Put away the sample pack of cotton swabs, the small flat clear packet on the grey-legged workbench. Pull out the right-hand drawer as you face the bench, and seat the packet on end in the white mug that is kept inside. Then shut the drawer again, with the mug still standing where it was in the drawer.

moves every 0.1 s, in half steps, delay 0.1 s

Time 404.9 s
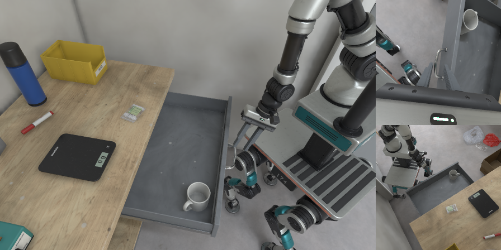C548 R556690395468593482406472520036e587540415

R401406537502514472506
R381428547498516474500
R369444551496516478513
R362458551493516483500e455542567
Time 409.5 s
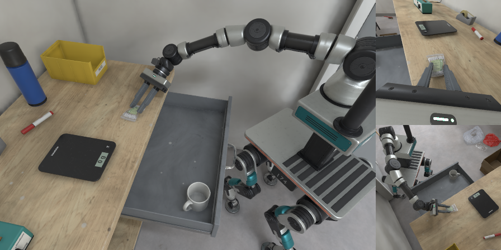C548 R448679431446556438425500566035e569609464

hold
hold
hold
R501496502
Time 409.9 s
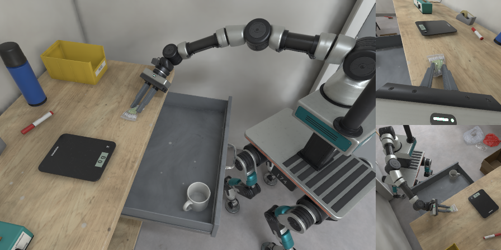C548 R448679431446556437425500566025e569609464

R502490503
R504476505
R506458508
R510444510
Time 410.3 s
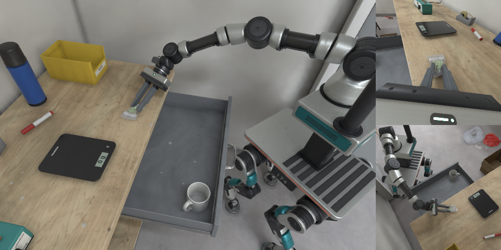C548 R449677432446556438425500566025e569608465

R511436512
R511440512
R509450509
R506468505
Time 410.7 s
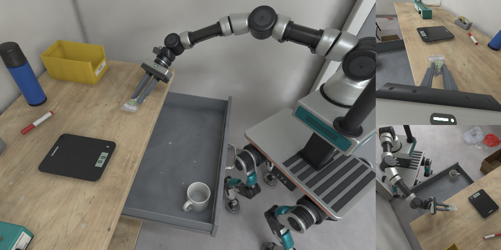C548 R450668433445556438425500566025e572599469

hold
hold
R500498500
hold
